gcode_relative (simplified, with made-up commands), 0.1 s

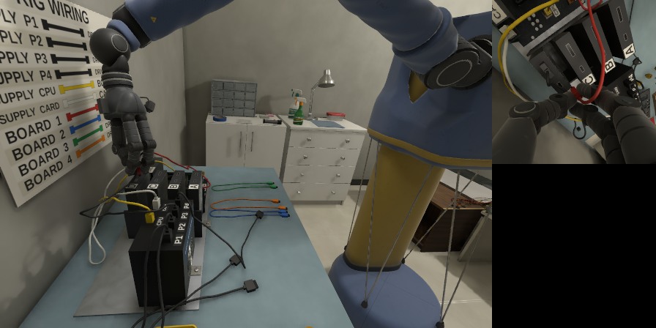R 298 -1117 996, 28 18 -94, 53 79 31, 0, tips 0 -7 176, 15 12 180, -15 2 176. Base. Camera 787 -902 1231, -91 9 -41, 7 100 7

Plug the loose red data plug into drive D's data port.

G91 G1 X-2.0 Y-1.7 Z-3.4 A0.0 B0.0 C0.0 S0.1
